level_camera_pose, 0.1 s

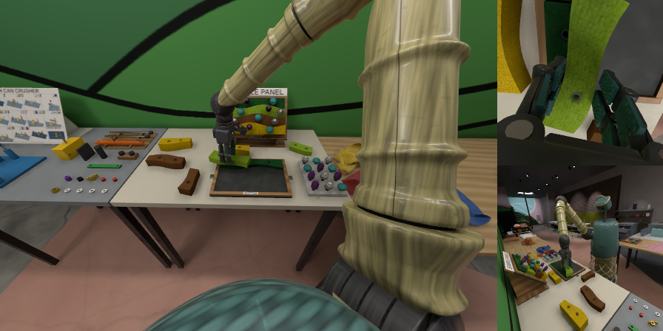R -92 450 584, -1 100 1, -23 0 -97, 45. Base. Head -28 41. Camera 535, 0 66 76, 100 0 0
R477612396499600501477500403045 B500500500 E500500

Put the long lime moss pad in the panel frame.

R485614390500600500501500400035
